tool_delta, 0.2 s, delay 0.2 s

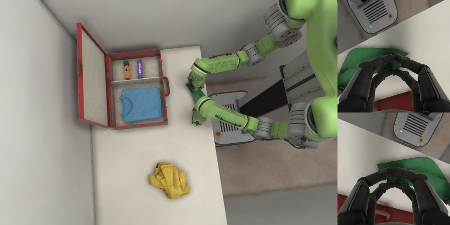R 143 1197 398, 0 100 0, 47 0 -88, 0, tips 18 -9 145, 18 5 144, -18 7 144, -18 -8 145. L 161 1197 212, 0 100 0, -33 0 -94, 0, tips 18 9 145, 18 -7 144, -18 -8 145, -18 8 145. Base. Camera 1257, -1 98 19, 100 1 0

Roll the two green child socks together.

R509504504t500513494i500482490m500480490r500520490 L508495504t500487494i500517491m500520490r500480490 B500500500
